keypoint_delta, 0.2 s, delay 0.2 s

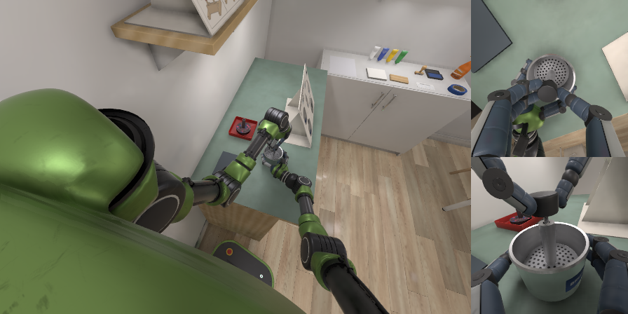R 206 802 529, -14 20 97, 99 0 14, 96, tips 0 -57 145, 12 56 146, -12 57 146. L 208 728 533, -6 100 -3, 84 7 54, 21, tips 0 18 144, 12 -19 146, -12 -21 146. Base. Camera 850, 0 84 54, 100 0 0

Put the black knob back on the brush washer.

R500505499516502501487502497t500528500i500481500m500480500 L499505509490498480515499496t500483494i500515495m500515495 B500500500
